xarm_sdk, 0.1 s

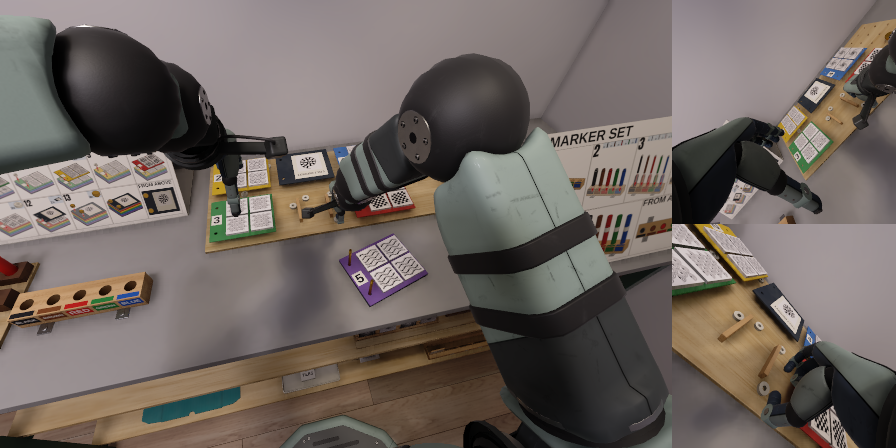R 593 -119 842, 6 0 -100, 99 -8 6, 19, tips 13 18 90, 14 61 91, 6 37 63, -8 34 56. L 475 61 1069, 0 0 -100, -100 0 0, 81, tips 13 10 103, 18 -89 104, 3 -89 105, -11 -90 102. Base. Camera 129 -16 1374, 62 -13 -77, -21 -98 0
right.set_servo_cartesian([592.9, -119.1, 841.8, 176.4, -0.4, 85.3])
right.set_gripper_position(197)
right.move_thumb(13.4, 17.6, 90.3)
right.move_index(13.9, 60.9, 91.2)
right.move_middle(5.5, 36.7, 62.6)
right.move_ring(-8.4, 33.8, 55.7)
left.set_servo_cartesian([475.5, 61.1, 1069.3, 179.9, 0.0, -90.0])
left.set_gripper_position(850)
left.move_thumb(12.6, 10.3, 103.3)
left.move_index(17.8, -89.0, 104.3)
left.move_middle(3.4, -89.5, 105.3)
left.move_ring(-10.6, -90.1, 102.1)
base.move(0.0, 0.0, 0.0)

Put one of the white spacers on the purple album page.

right.set_servo_cartesian([592.6, -119.6, 836.9, 176.7, -0.1, 85.3])
right.set_gripper_position(199)
right.move_thumb(13.5, 16.7, 90.4)
right.move_index(13.7, 60.3, 91.2)
right.move_middle(5.5, 36.7, 62.8)
right.move_ring(-8.4, 34.4, 55.4)
left.set_servo_cartesian([475.3, 61.0, 1069.4, 180.0, 0.0, -90.0])
